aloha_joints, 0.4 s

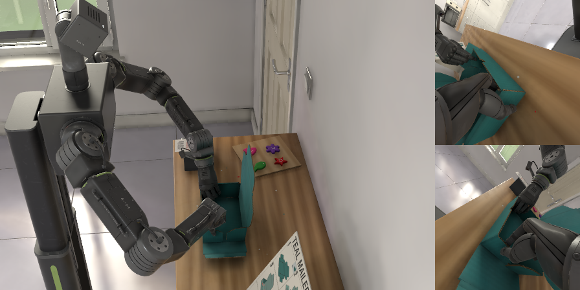R joints 48 49 -84 105 76 -39 -41, 408 -101 49, 11 0 -99, 5 100 1, 0, tips 12 35 103, 14 43 105, 5 38 53, -8 35 47, -18 35 42. L joints 42 45 -79 106 56 -48 -41, 407 108 21, 27 17 -95, 9 97 20, 6, tips 13 -30 104, 17 -49 106, 3 -48 105, -10 -45 102, -23 -45 92. Torso joints 890. Base. Camera 363 -1424 1397, 4 80 -60, 100 -6 -2
[0.734, 0.785, -1.387, 1.849, 0.975, -0.846, -0.717, 0.07, 0.013, -0.030, 0.104, 0.017, -0.049, 0.106, 0.003, -0.048, 0.105, -0.010, -0.045, 0.102, -0.023, -0.045, 0.092, 0.844, 0.859, -1.461, 1.838, 1.324, -0.673, -0.717, 0.00, 0.012, 0.035, 0.103, 0.014, 0.043, 0.105, 0.005, 0.038, 0.053, -0.008, 0.035, 0.047, -0.018, 0.035, 0.042, 0.890, 0.000, 0.000, 0.000]

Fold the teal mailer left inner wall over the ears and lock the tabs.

[0.735, 0.786, -1.388, 1.852, 0.968, -0.844, -0.720, 0.00, 0.011, -0.041, 0.100, 0.017, -0.042, 0.103, 0.003, -0.046, 0.104, -0.010, -0.042, 0.101, -0.023, -0.045, 0.092, 0.835, 0.851, -1.466, 1.814, 1.324, -0.665, -0.730, 0.00, 0.012, 0.034, 0.103, 0.014, 0.043, 0.105, 0.005, 0.038, 0.053, -0.008, 0.035, 0.047, -0.018, 0.035, 0.042, 0.889, 0.000, 0.000, 0.000]
